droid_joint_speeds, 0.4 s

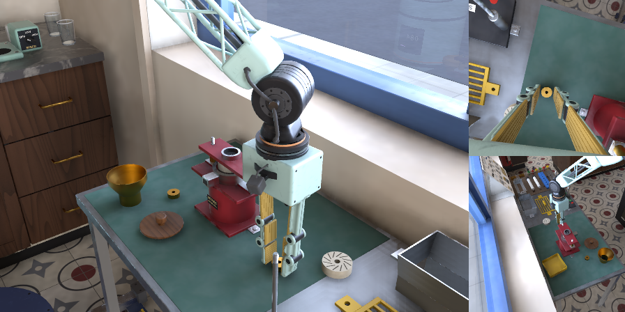R joints 56 58 76 0 47 -64, 557 -787 29, 0 0 -100, -14 99 0, 39. Torso joints 163. Base. Camera 68 -1357 677, 49 72 -49, 82 -57 -2

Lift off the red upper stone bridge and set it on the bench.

[-0.02, -0.23, 0.03, 0.00, 0.20, 0.89, 0.60, 0.000, 0.000, 0.000, 0.000]
